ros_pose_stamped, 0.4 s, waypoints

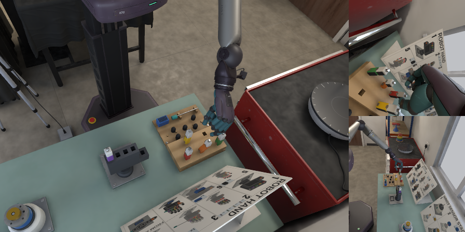R 595 40 149, -6 -51 -86, 99 -12 0, 18, tips 15 24 124, 15 70 125, 7 44 74, -10 40 66, -21 39 59. Base. Camera 816 -347 839, -39 38 -84, 57 81 11
pose: {position: {x: 0.5954, y: 0.0403, z: 0.1489}, orientation: {x: 0.722, y: 0.637, z: -0.200, w: 0.179}}
gripper: {position: 0.0179}
thumb: {thumb_x: 0.0146, thumb_y: 0.0238, thumb_z: 0.1241}
index: {index_x: 0.0152, index_y: 0.0697, index_z: 0.1251}
middle: {middle_x: 0.0067, middle_y: 0.0437, middle_z: 0.0741}
ring: {ring_x: -0.0098, ring_y: 0.0400, ring_z: 0.0660}
little: {little_x: -0.0211, little_y: 0.0388, little_z: 0.0594}
base: {forward: 0.0000, left: 0.0000, turn_left: 0.000}

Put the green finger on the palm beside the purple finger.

pose: {position: {x: 0.6247, y: 0.0938, z: 0.1329}, orientation: {x: 0.722, y: 0.638, z: -0.200, w: 0.176}}
gripper: {position: 0.0181}
thumb: {thumb_x: 0.0147, thumb_y: 0.0237, thumb_z: 0.1241}
index: {index_x: 0.0152, index_y: 0.0693, index_z: 0.1251}
middle: {middle_x: 0.0066, middle_y: 0.0439, middle_z: 0.0738}
ring: {ring_x: -0.0098, ring_y: 0.0404, ring_z: 0.0659}
little: {little_x: -0.0211, little_y: 0.0391, little_z: 0.0591}
base: {forward: 0.0000, left: 0.0001, turn_left: 0.000}
